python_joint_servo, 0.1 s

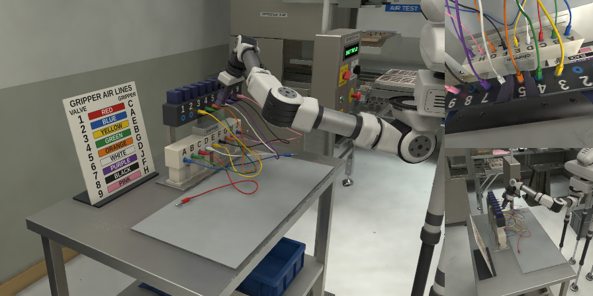R joints -25 103 73 84 -83 -90 -48, 853 -190 271, 42 -10 -90, 21 98 -1, 23. Torso joints 685. Base. Camera 346 1189 652, 32 -88 -35, -94 -34 0
arm.servo_j([-0.444, 1.801, 1.283, 1.464, -1.447, -1.566, -0.830])
arm.gripper.move(0.023)
torso.move(0.685)
base.move(0.000, 0.000, 0.000)

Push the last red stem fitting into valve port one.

arm.servo_j([-0.539, 1.838, 1.247, 1.567, -1.478, -1.621, -0.956])
